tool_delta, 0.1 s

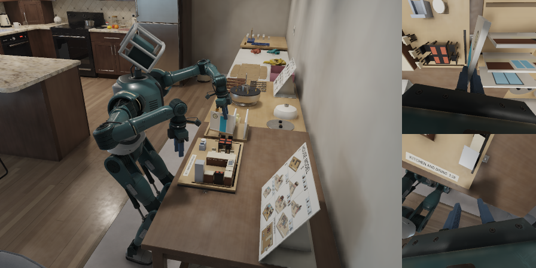R -87 667 1130, 0 100 1, 43 1 -90, 39. L 153 681 1544, 21 98 -7, 42 -3 91, 7. Base. Camera 855, 1 46 89, 100 -1 0

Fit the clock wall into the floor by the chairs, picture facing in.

R500500500 L467492517496497478498
